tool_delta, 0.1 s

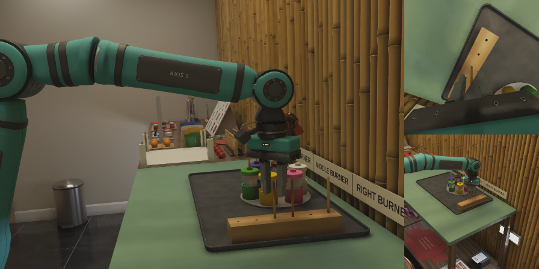R 145 257 784, 0 100 0, -72 0 69, 27. Base. Camera 1168, -1 15 99, 100 6 0

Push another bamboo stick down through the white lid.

R501500500500500500473 B500500500
